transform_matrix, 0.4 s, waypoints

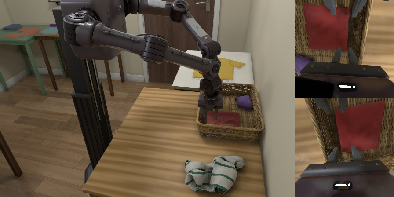R 578 -14 73, 3 13 -99, 100 0 3, 44. L 566 99 82, 2 -13 -99, -100 -1 -2, 24. Base. Camera 620 -1000 820, -29 79 -54, 95 30 -8
right matrix: 0.000 1.000 0.026 0.578 0.991 -0.004 0.131 -0.014 0.131 0.026 -0.991 0.073; gripper: 0.044
left matrix: 0.005 -1.000 0.023 0.566 -0.991 -0.008 -0.134 0.099 0.135 -0.022 -0.991 0.082; gripper: 0.024
base: 0.000 0.000 0.000

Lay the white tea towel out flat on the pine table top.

right matrix: 0.001 1.000 0.022 0.578 0.991 -0.004 0.131 -0.014 0.131 0.022 -0.991 0.087
left matrix: 0.005 -1.000 0.023 0.566 -0.991 -0.008 -0.134 0.099 0.135 -0.022 -0.991 0.083
